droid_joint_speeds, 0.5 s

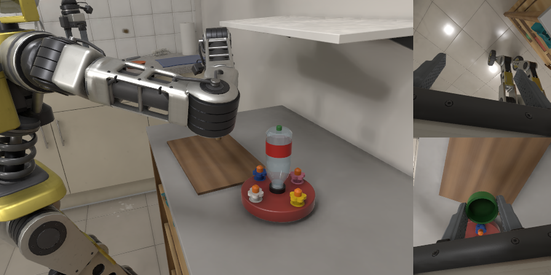R joints 56 64 -47 114 -99 106 126, 393 -306 155, 0 1 -100, 99 13 0, 45. L joints -9 122 18 99 122 -92 17, 374 402 323, 0 0 -100, 0 -100 0, 110. Torso joints 423. Base. Camera -189 -830 450, 65 65 -40, 68 -73 -7

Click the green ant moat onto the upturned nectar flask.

[0.13, 0.47, 0.12, -0.20, 0.26, 0.06, -0.42, 0.68, 0.00, 0.00, 0.00, 0.00, 0.00, 0.00, 0.00, 0.00, 0.002, 0.000, 0.000, 0.000]
